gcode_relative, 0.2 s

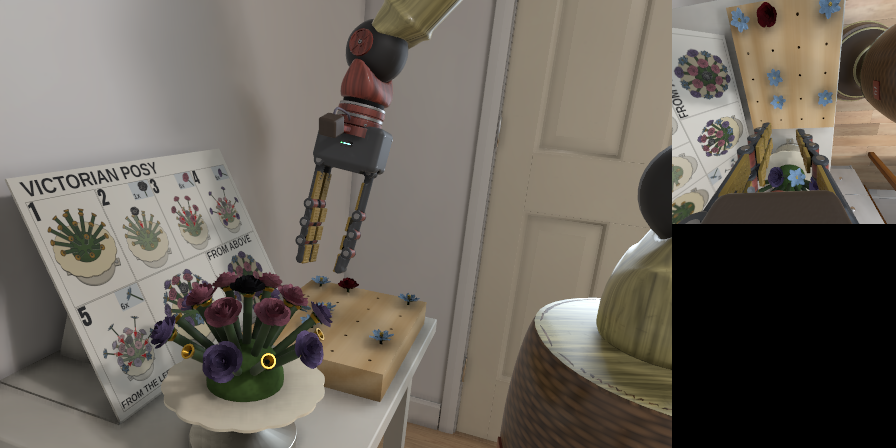R 462 -58 167, 16 16 -97, -95 28 -11, 39. Base. Camera 368 641 390, 11 -96 -25, -99 -14 7

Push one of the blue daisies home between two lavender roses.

G91 G1 X0.9 Y-23.2 Z-11.0 A-6.8 B2.8 C3.2 S42.0
